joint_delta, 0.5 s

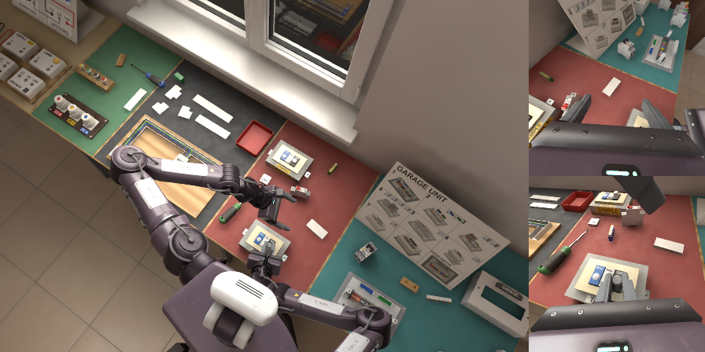R joints 59 4 -125 108 20 -74 -96, 306 163 74, 63 43 -65, 56 -83 0, 17. L joints 62 88 -89 130 -27 -2 -114, 415 184 171, 41 -57 -71, -82 -58 0, 92. Torso joints 808. Base. Camera 72 -61 1508, 26 28 -92, 75 -67 1

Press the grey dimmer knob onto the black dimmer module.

R485500499478493516501484 L501499501496498505501500 T499 B500500500
